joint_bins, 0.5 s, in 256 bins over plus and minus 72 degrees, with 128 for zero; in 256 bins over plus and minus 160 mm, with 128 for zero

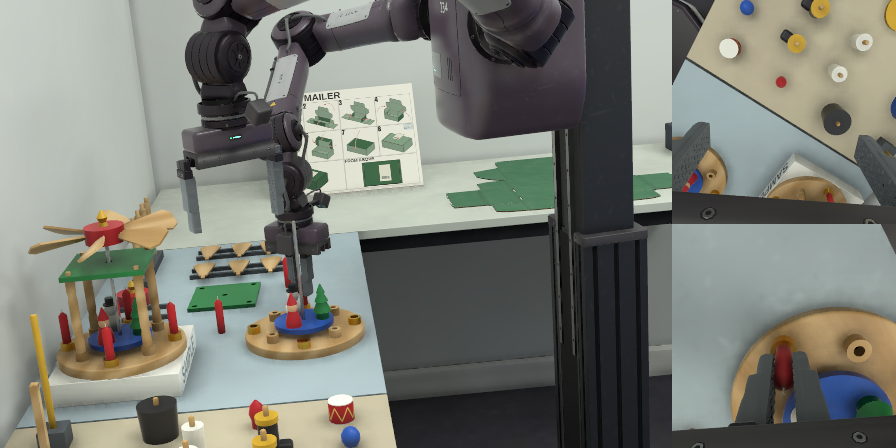R joints 82 39 -118 107 -60 -15 104, 385 -160 60, 0 0 -100, -79 62 0, 13. L joints 128 44 -130 98 -75 24 69, 504 270 321, 0 0 -100, 93 36 0, 110. Torso joints 785. Base. Camera 557 1578 649, -13 -96 -26, -98 16 -9

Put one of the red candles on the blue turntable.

128 128 128 128 128 128 128 76 128 128 128 128 128 128 128 255 128 128 128 128
